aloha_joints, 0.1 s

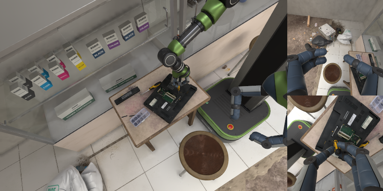R joints -1 8 60 24 -97 34, 432 -172 808, 6 0 -100, 79 -61 5, 0, tips 0 -7 144, 12 13 146, -12 6 146. L joints 10 -3 132 47 -87 79, 557 202 1235, 76 0 -64, 1 -100 1, 38, tips 0 28 129, 12 -27 130, -12 -27 130. Torso joints 822. Camera 734 207 1608, -10 -48 -87, -84 51 -18
[0.167, -0.044, 2.311, 0.821, -1.520, 1.370, 0.30, 0.000, 0.028, 0.129, 0.012, -0.027, 0.130, -0.012, -0.027, 0.130, -0.013, 0.143, 1.040, 0.413, -1.692, 0.598, 0.00, 0.000, -0.007, 0.144, 0.012, 0.013, 0.146, -0.012, 0.006, 0.146, 0.822]

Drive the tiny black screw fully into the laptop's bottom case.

[0.166, -0.042, 2.310, 0.821, -1.520, 1.371, 0.30, 0.000, 0.028, 0.130, 0.012, -0.027, 0.130, -0.012, -0.027, 0.130, 0.033, 0.043, 1.154, 0.649, -1.420, 1.088, 0.00, 0.000, 0.001, 0.141, 0.012, 0.002, 0.142, -0.012, 0.004, 0.145, 0.822]
